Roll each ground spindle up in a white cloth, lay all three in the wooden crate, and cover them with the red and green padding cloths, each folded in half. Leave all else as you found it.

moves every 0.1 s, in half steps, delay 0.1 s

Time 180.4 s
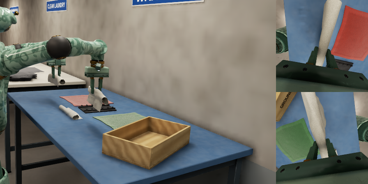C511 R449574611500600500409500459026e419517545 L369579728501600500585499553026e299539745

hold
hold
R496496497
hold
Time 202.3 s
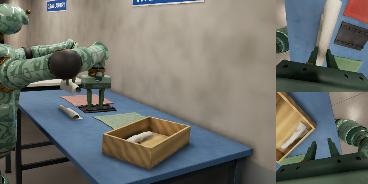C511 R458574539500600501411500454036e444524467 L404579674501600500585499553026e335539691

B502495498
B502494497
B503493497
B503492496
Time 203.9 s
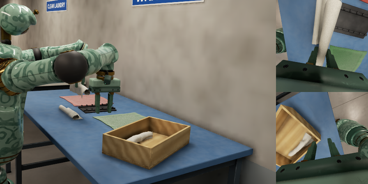C511 R468574525500600501409500458036e451524454 L420579662501600500587499549026e351539682

hold
hold
B501499499
B501497498
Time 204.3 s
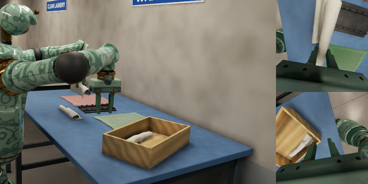C511 R469574524500600501409500458036e451524453 L420579661501600500587499549026e352539681

B501496498
B502495498
B502493497
B503492496
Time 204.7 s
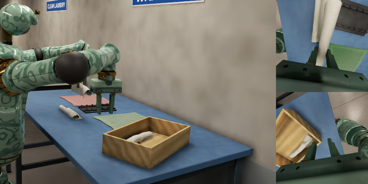C511 R470574522500600501409500459036e452524451 L422579659501600500587499549026e355539679

B503491496
B503491496
B503490495
B504490495
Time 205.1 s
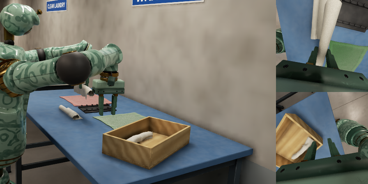C511 R473574518500600501408500460036e454524446 L427579656501600500588499548026e360539677

B504490496
B503490496
B503491495
B503492496
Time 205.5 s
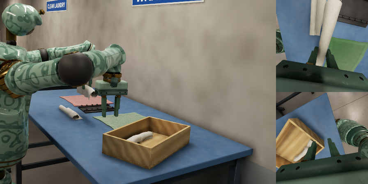C511 R476574513500600501408500461036e456524442 L432579652501600500589499546026e364539673

B503492497
B502493497
B502495497
B501497498
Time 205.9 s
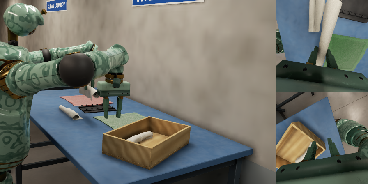C511 R478574509500600501408500462036e457524439 L435579649501600500589499545026e368539671

hold
B500499500
R497498499 B501498499
B501497499
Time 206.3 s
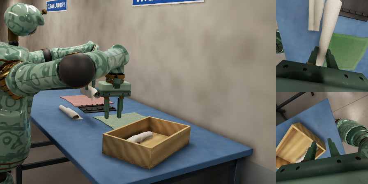C511 R478574509500600501407500462036e458524439 L436579648501600500589499545026e369539671

B501496498
B502495498
B503493497
B503492496
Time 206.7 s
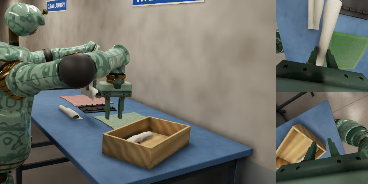C511 R479574507500600501407500463036e459523436 L438579646501600500589499545026e371539669

B503491496
B503490496
B503490495
B503490495
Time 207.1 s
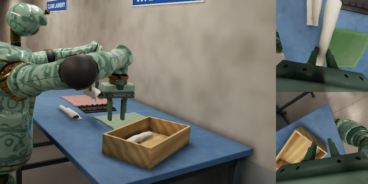C511 R482574502500600501407500464036e460523432 L442579642501600500590499544026e376539666

B504490495
B504490496
B503491496
B503492496
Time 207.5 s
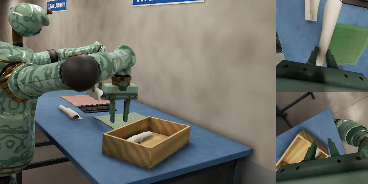C511 R485574498500600501406500465036e462524428 L447579638501600500591499543026e381539663

B503493496
B502494497
B501495498
B501497499
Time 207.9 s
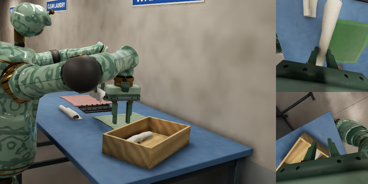C511 R487574494500600501406500466036e463524425 L451579635501600500591499542026e384539661

hold
B500499499
B501498499
B501497499
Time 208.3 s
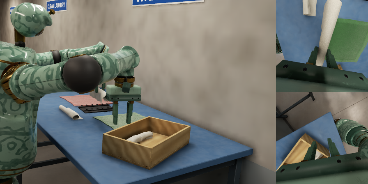C511 R487574493500600500406500466036e463524424 L451579634501600500591499541026e385539660

B501496498
B502494497
B503493497
B503492497
